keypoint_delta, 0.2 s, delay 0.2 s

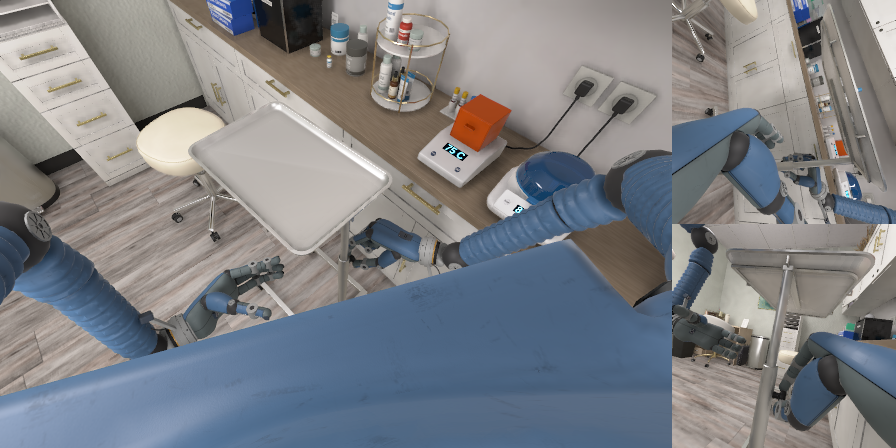R 56 860 455, -67 74 1, -60 -55 58, 9, tips 26 49 197, 30 95 198, 11 72 101, -18 69 90. L -180 760 312, 99 -12 8, 3 -38 -93, 154, tips 26 17 196, 37 -167 199, 7 -168 200, -22 -169 194. Head -16 56. Camera 1470, 0 83 56, 100 0 0

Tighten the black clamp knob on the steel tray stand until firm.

R471484528550518451556541445t504529491i503479492m500500500r500499500 L500500500500500499500500500
